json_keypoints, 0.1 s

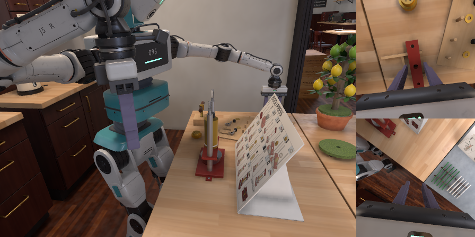R 400 -395 349, 1 0 -100, 77 -64 0, 42. L 490 593 39, 0 0 -100, -92 -39 0, 54. Base. Camera 720 -680 571, -52 75 -41, 83 55 -6
{"right": {"points": [399.3, -395.2, 469.1, 376.1, -375.2, 349.0, 423.7, -415.0, 349.2]}, "left": {"points": [489.9, 593.3, 158.8, 455.5, 578.9, 38.9, 524.0, 607.9, 38.8]}, "base": [0.0, 0.0, 0.000]}

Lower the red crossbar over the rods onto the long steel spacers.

{"right": {"points": [399.3, -395.2, 468.9, 376.1, -375.2, 348.8, 423.7, -414.9, 349.0]}, "left": {"points": [490.5, 592.6, 144.8, 456.2, 578.2, 24.8, 524.7, 607.3, 24.8]}, "base": [0.0, 0.1, 0.000]}
